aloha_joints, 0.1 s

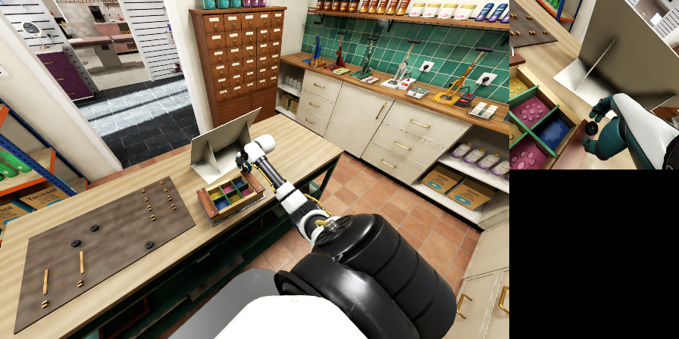R joints 20 29 89 32 -72 -4, 535 -397 90, 0 1 -100, 100 7 0, 37, tips 14 21 124, 24 73 125, 6 73 125, -10 41 61, -22 40 56. Torso joints 429. Base. Head -40 46. Camera 55 -57 693, 53 -45 -72, -64 -77 0
[0.341, 0.499, 1.561, 0.551, -1.254, -0.075, 0.38, 0.014, 0.021, 0.124, 0.024, 0.073, 0.125, 0.006, 0.073, 0.125, -0.010, 0.041, 0.061, -0.022, 0.040, 0.056, 0.429, 0.000, 0.000, 0.000, -0.698, 0.799]

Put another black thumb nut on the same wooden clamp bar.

[0.370, 0.476, 1.607, 0.517, -1.324, -0.040, 0.38, 0.015, 0.022, 0.124, 0.024, 0.072, 0.125, 0.006, 0.072, 0.125, -0.010, 0.040, 0.065, -0.021, 0.039, 0.060, 0.429, 0.000, 0.000, 0.000, -0.698, 0.798]
